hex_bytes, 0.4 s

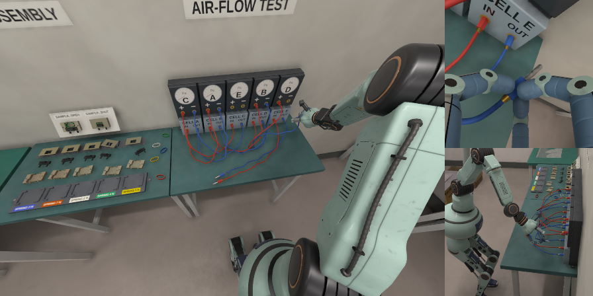R 410 546 594, -3 68 73, 98 -13 17, 7, tips 0 -14 134, 5 4 129, -11 9 134. Base. Head -10 54. Camera 693, 0 81 59, 100 0 0

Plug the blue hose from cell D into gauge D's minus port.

5DF7F374B69A5FBA36FFF8008008008008008007F480780D800800800800800
